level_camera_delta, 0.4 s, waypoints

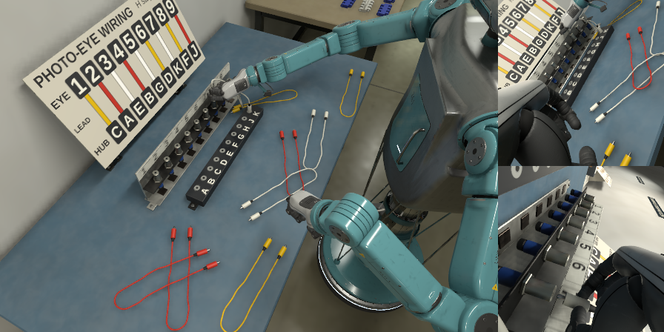R -131 774 884, -83 39 40, -48 -14 -86, 2, tips 16 34 106, 18 57 109, 7 46 62. L 120 715 370, 0 100 0, 59 0 -81, 14, tips 17 -26 107, 17 -68 107, 6 -43 75. Base. Camera 909, 0 80 60, 100 0 0

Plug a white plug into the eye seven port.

R500510500501500500498t502511495i502489493m500500500 L500500500500500500499t500500500i500500500m500500500 B500500500
